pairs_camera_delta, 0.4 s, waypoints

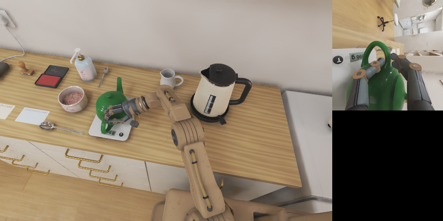R -212 32 694, -91 38 15, -37 -58 -73, 10, tips 0 -12 122, 10 11 123, -10 14 124. Camera 722, 3 -56 -83

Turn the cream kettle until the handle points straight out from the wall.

position x=+35 y=-15 z=-6 rotation rx=+0.1 ry=-0.1 rz=-0.1 grip=+34 thumb thumb_x=+0 thumb_y=-18 thumb_z=+0 index index_x=+0 index_y=+19 index_z=+0 middle middle_x=+0 middle_y=+16 middle_z=-1
